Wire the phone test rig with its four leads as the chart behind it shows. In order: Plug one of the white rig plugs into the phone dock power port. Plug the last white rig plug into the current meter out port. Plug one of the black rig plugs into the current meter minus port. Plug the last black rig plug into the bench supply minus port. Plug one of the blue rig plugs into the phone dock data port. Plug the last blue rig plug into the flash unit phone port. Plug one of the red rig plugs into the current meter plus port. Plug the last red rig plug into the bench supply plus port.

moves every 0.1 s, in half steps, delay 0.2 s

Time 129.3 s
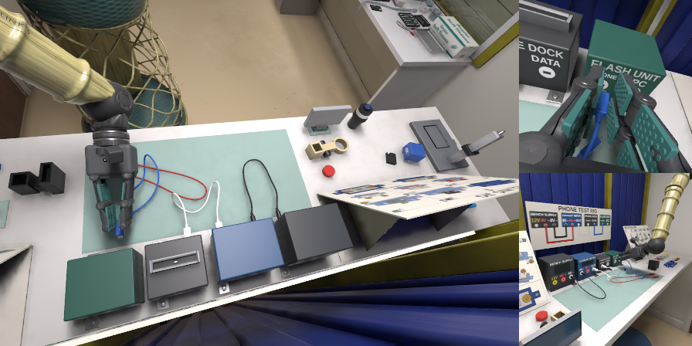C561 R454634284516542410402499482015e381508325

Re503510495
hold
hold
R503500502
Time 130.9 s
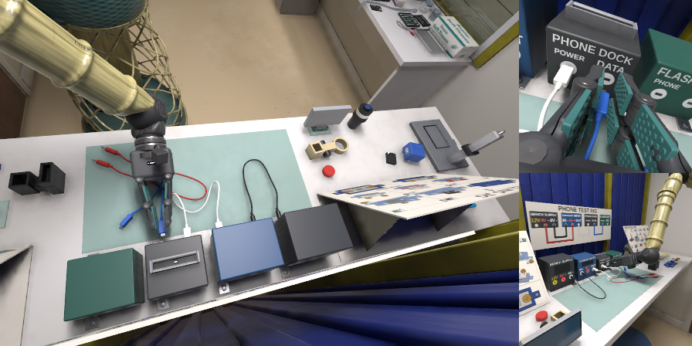C561 R473639287521537410403499477015e398515325

R501498482
R502500480
R505500484
R504500489
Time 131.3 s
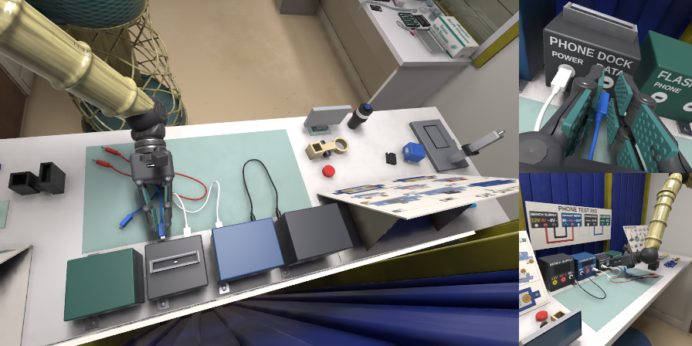C561 R473639285521537410403499477015e398515325

R502498489
R502498489
R503500488
hold
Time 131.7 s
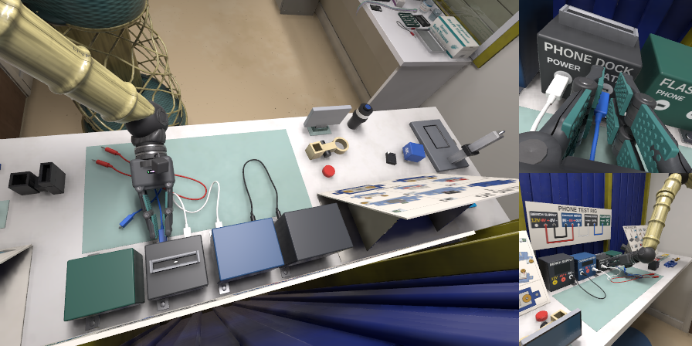C561 R474639282521538410403499477015e398515325

hold
R502500485
R503500479e494506494
R505500480e496506495
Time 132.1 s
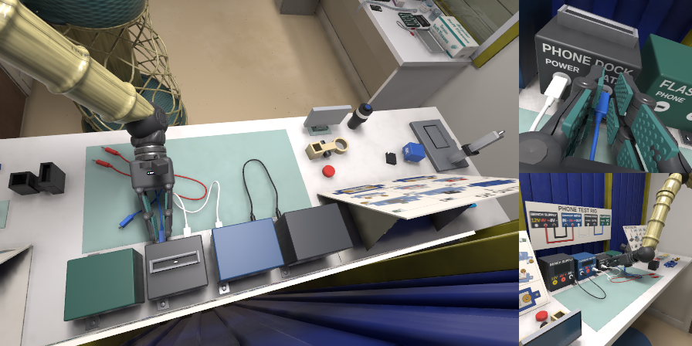C561 R474639282521538410403499477015e398515325

R503500488497500501500e501504498
R500500496
R498500503
hold
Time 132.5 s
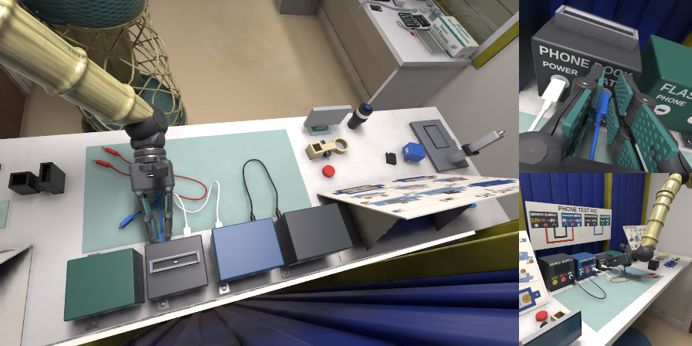C561 R474639280521539410403498477015e396516324

hold
R498498503500500500516
hold
hold
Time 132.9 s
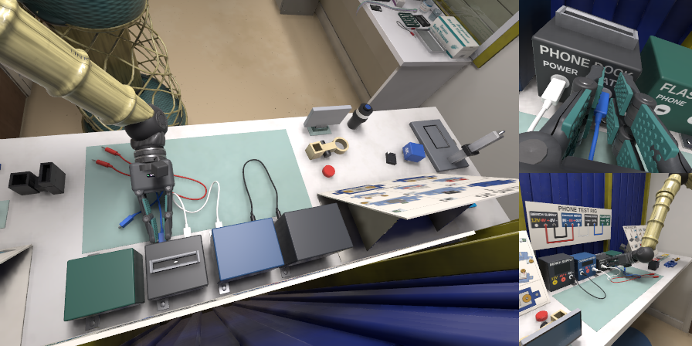C561 R474639281521538410403498477015e397516324

R502500501
R501496503
R496474514
R492452525502504501500e479464513
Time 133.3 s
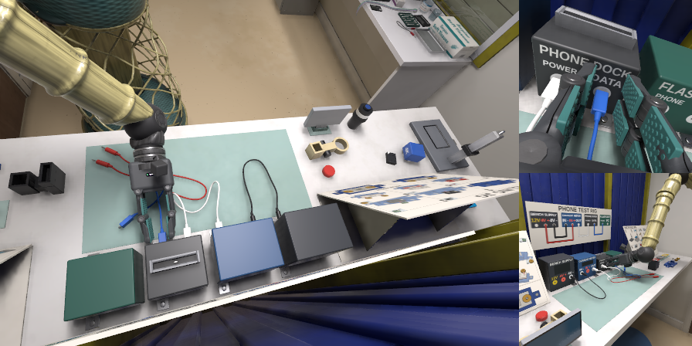C561 R474639281521538410403498477031e397516325

R490452524512512503500e472458516
R489466515523520504500e472460516
R487476511527524504500e474468513
R481482512529526503500e474474508
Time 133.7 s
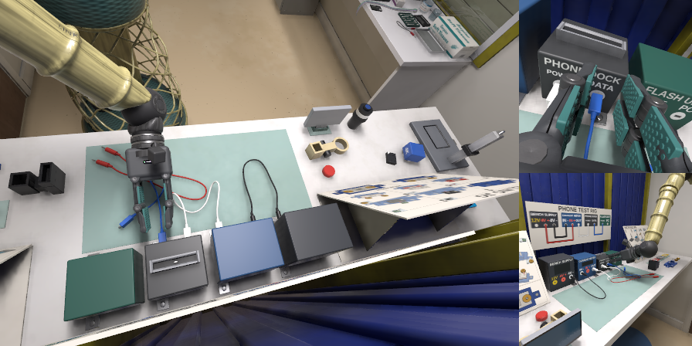C561 R472631285517541411402499480031e393509327

R472484516527528502500e474482505
R467492518523530500500e476490502
R461498519517534498500e487496499
R458506520510536499500e501502498
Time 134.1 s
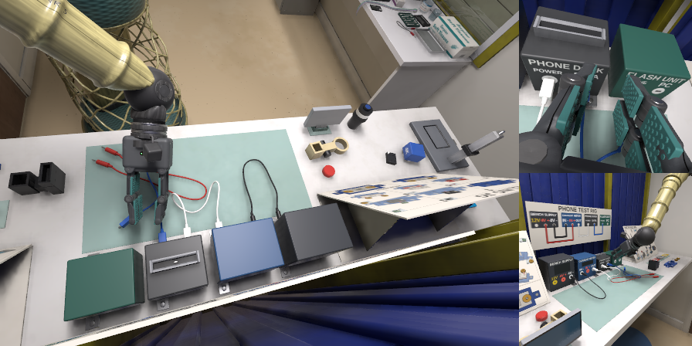C561 R468627288500559419400499499031e387503329

R461520519499536502500e526512499
R466532515491536504500e551522500
R479540508485536505500e575530502
R491544504483532506500e588540505
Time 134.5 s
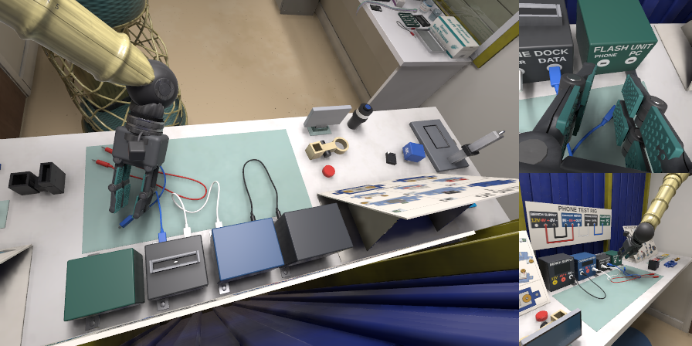C561 R459628292481565426403500524031e387504329

R496542500484524507500e574542504
R497536498490516506500e553536501
R498522499e526520499
R500508500497502501500e508508498
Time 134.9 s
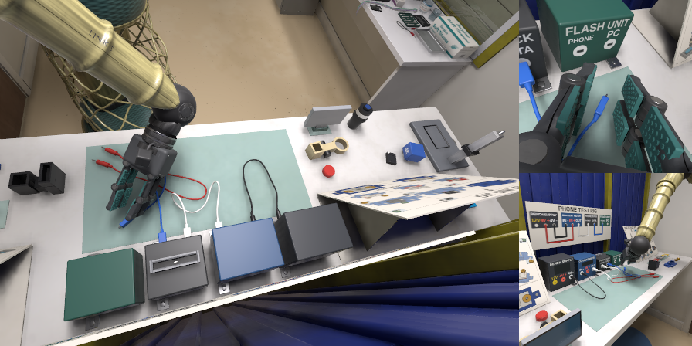C561 R456637293462555426411500546031e403511329

Re503502499
hold
R499500502498500499486
R491502504491506495500
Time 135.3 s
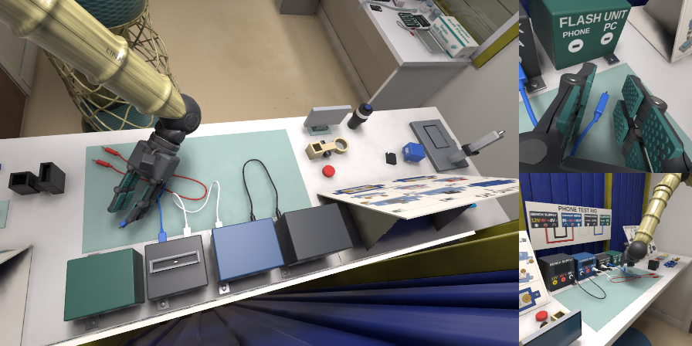C561 R456640293458553426413500549031e406514329

R484504507483510490500
R482508510478512487500
R484508512476514486500e518512501
R482506510478514487500
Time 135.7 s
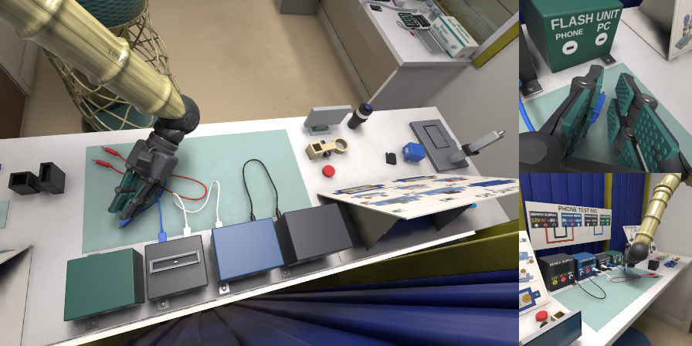C561 R454641294458549424415507552017e408515330

R481508509478514487500
R482508510478514487500
R485508510479512488500
R489512507486508492500e512518495
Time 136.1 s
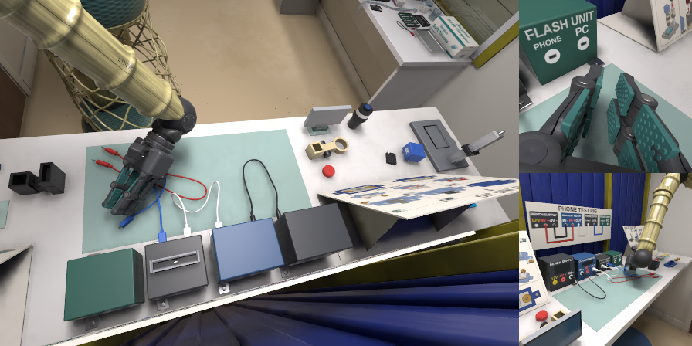C561 R450642296454540421422525558017e412518330

R494514503
R502510497
R512504491
R518500490500498500500
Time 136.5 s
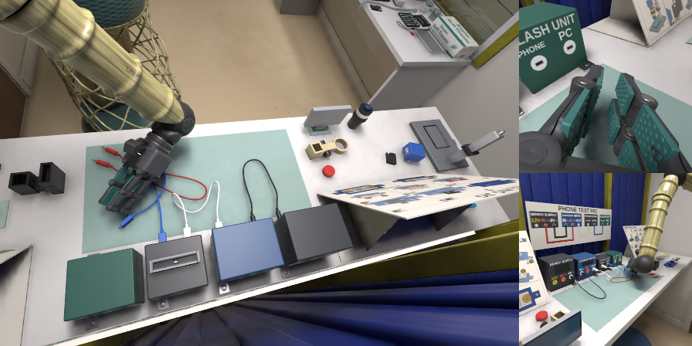C561 R447645297452535420428536559017e416521330

R520502486500496500500
R521506484502492501500e501504498
R521508484502486501500e498506496
R519502483503484499500e497498501
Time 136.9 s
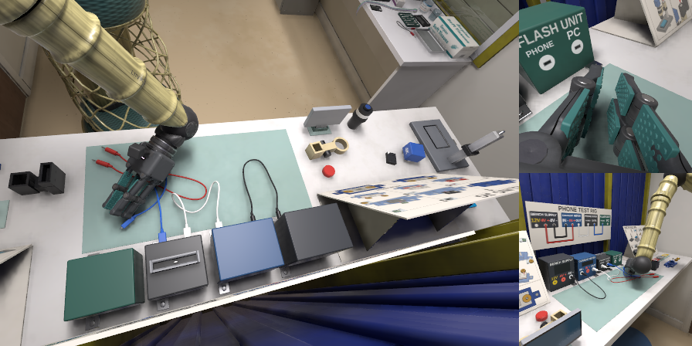C561 R450645295452534419427536558017e417522330

R516498488501486498500e498492503
R514500492502488501500e499496502
R508502493503490506500
R506502494508490514500
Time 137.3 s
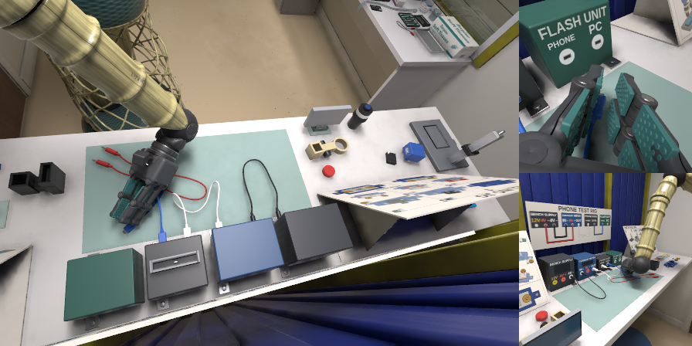C561 R454646291461535415422536551017e417522330

R506504497513490521500
R507506495514492527500e510500506
R506510497515494530500e511506504
R506514497516496528500e514510504
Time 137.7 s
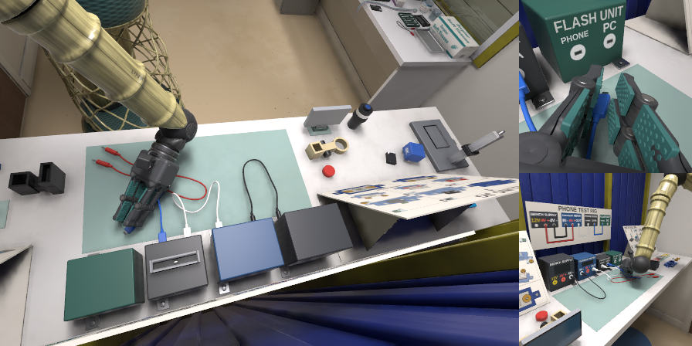C561 R456646290463536414415525547017e418521332

R504516498515498522500
R501518498511500513500
hold
R497518501
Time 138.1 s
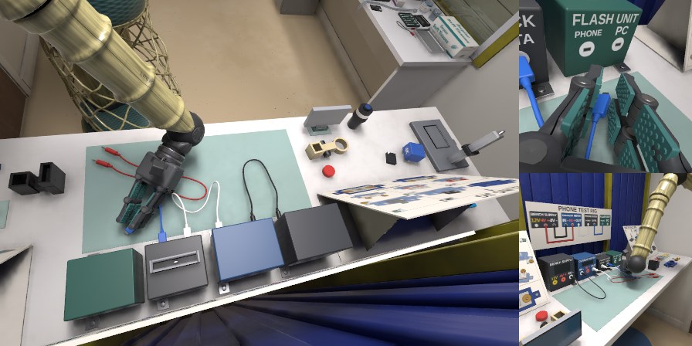C561 R458646289458536417411504546018e421521333

hold
hold
R497510501502506497500
R497504501499514490500
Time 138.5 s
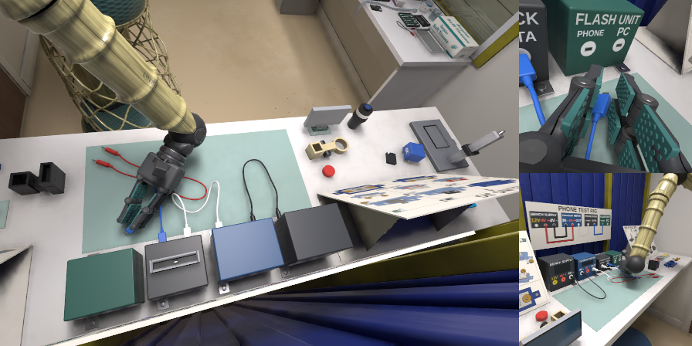C561 R458646289458536417411501546018e422521333

R497502501496522486500
R497504501494526487500e500520488
R500508500497520494500
R501512498502510501500
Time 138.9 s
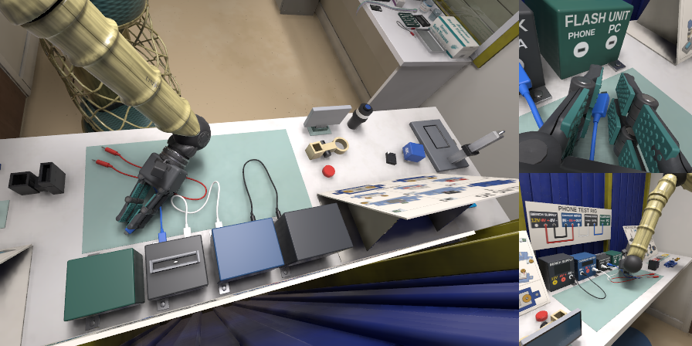C561 R457646289451537421418509556017e422522333

R502514497508502510500
R503516495514500515500
R502518497512500512500
R497514501
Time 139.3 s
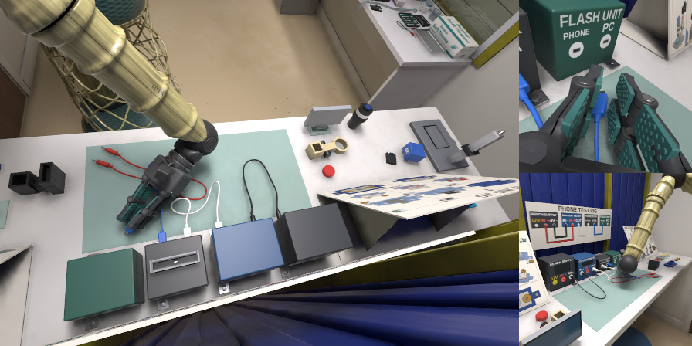C561 R458646289445536425421505561018e423525332

hold
hold
hold
hold
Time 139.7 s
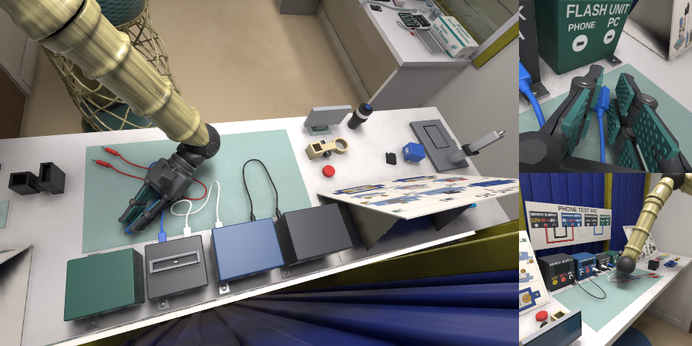C561 R458648289443537426421500561017e424526332

R500500500500500500500
hold
hold
hold
hold
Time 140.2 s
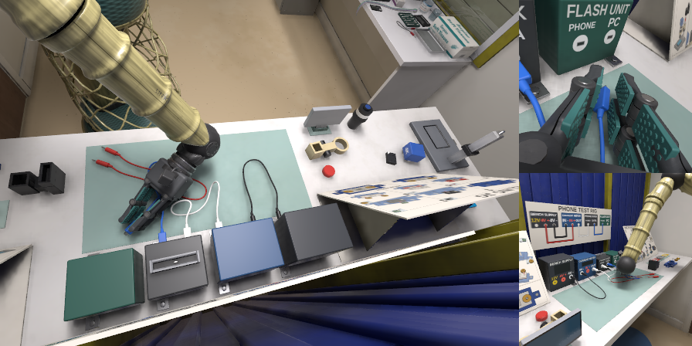C561 R458648289443537426421500561017e424526333

R496498502
R492496507500498500500
R482498515500486500500
R471498522500472500500
R466498526500466500500e475464504
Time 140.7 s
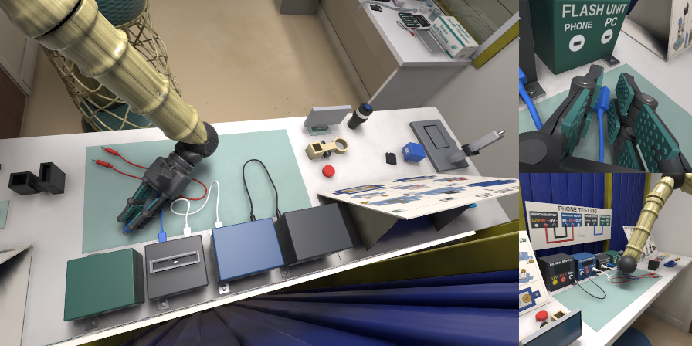C561 R457647290445537425419500559017e424525333

R468496527500468500500e472470500
R481486517500482500500
R496474507
R512470503500500500500
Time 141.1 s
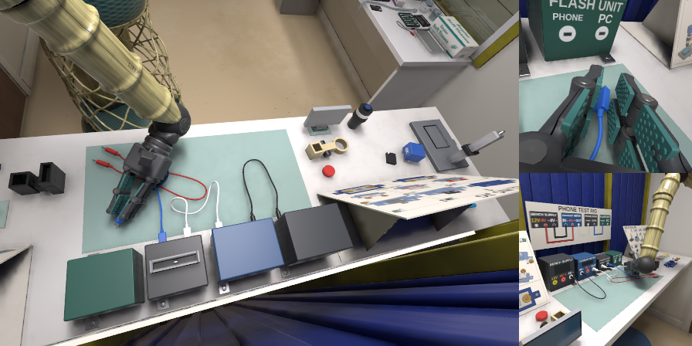C561 R450647295464537414408500539017e419518333

R517476503
R512486500
hold
hold
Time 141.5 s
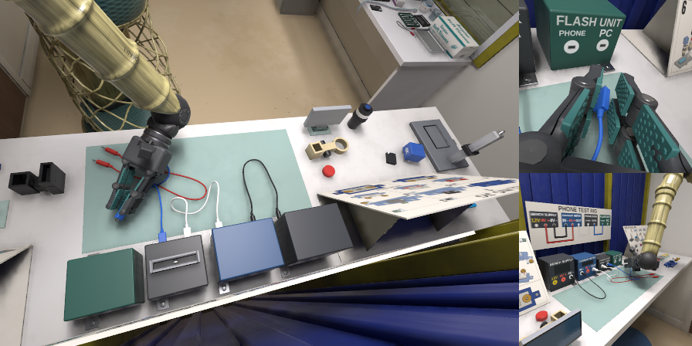C561 R452641295465537414408500538017e417513336

hold
R494514499e499512490
R490530497e502524485
R493532496
R496524500
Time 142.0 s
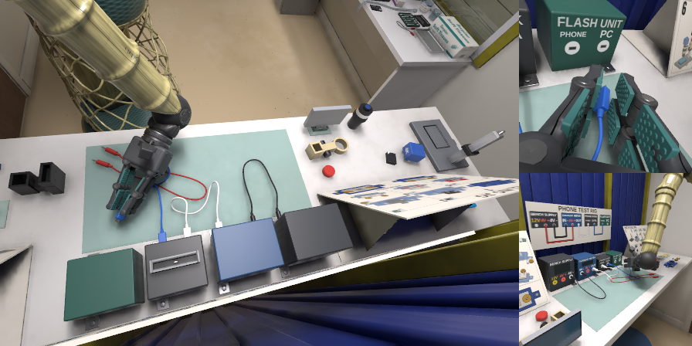C561 R452642295464537414408500538017e417514335

R499510502
hold
hold
hold
